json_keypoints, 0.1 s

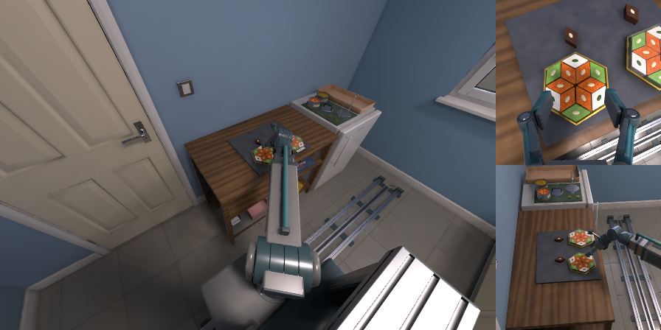R 557 -398 964, 58 -23 -78, -37 -93 0, 73. Base. Camera 20 126 1629, 55 -37 -75, -56 -83 0
{"arm": {"points": [487.0, -370.0, 1057.0, 574.1, -354.6, 963.5, 540.1, -441.1, 963.8]}, "base": [0.0, 0.0, 0.000]}

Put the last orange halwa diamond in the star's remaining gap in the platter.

{"arm": {"points": [482.2, -360.4, 1088.1, 573.3, -333.5, 994.6, 531.9, -441.8, 995.0]}, "base": [0.0, -0.1, 0.000]}
